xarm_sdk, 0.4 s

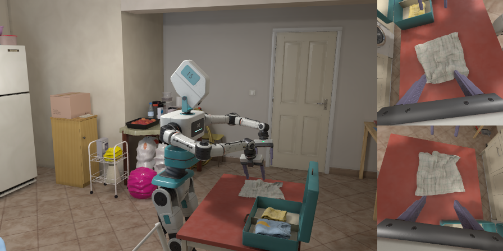R 542 -18 160, 11 41 -90, 99 -3 11, 90. L 529 276 159, 13 -39 -91, -99 -8 -11, 90. Base. Camera 975 -1963 895, -41 89 -21, 91 42 0
right.set_servo_cartesian([541.8, -17.8, 160.4, 173.4, -24.4, 91.0])
right.set_gripper_position(595)
left.set_servo_cartesian([529.2, 275.9, 159.4, -173.1, -23.5, -88.1])
left.set_gripper_position(598)
base.move(0.0, 0.0, 0.0)

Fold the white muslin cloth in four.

right.set_servo_cartesian([541.8, -17.0, 160.3, 173.4, -24.4, 91.1])
left.set_servo_cartesian([528.7, 276.2, 159.8, -173.1, -23.5, -88.2])
base.move(27.1, 1.0, 3.2)
